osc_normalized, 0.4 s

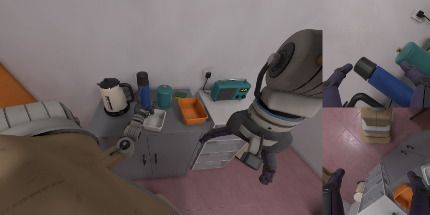R 284 9 313, 0 0 -100, 0 100 0, 126, tips 0 -74 146, 0 74 147. L 425 456 201, 88 41 25, 42 -42 -80, 100, tips 0 58 146, 0 -58 147. Camera 76 57 604, 54 48 -69, 66 -75 0

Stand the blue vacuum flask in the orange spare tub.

[0.000, 0.000, 0.000, 0.000, 0.000, 0.000, -1.00, 0.000, 0.000, 0.000, 0.000, 0.000, 0.000, 0.032, 0.118, -0.105, -0.698, -0.270, 0.300, -0.58, 0.000, 0.000, 0.000, 0.000, 0.000, 0.000]
